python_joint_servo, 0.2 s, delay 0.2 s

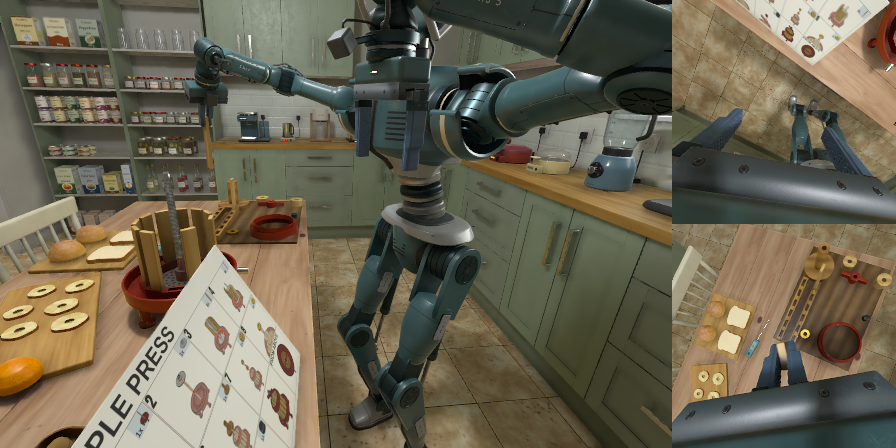R joints 117 57 -103 89 -103 107 -78, 499 -436 422, 11 -45 -88, -97 -22 0, 10. L joints 126 73 -97 122 114 -107 52, 329 307 420, 0 0 -100, 0 -100 0, 110. Torso joints 466. Base. Camera 599 700 490, -42 -84 -35, -90 44 2
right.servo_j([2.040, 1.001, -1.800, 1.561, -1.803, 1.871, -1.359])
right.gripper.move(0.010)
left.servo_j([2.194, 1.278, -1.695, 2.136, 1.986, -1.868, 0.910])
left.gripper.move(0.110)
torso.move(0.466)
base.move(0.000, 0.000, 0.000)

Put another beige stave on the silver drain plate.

right.servo_j([2.057, 0.751, -1.741, 1.506, -1.721, 1.842, -1.455])
right.gripper.move(0.000)
left.servo_j([2.192, 1.279, -1.695, 2.138, 1.984, -1.866, 0.910])
torso.move(0.467)
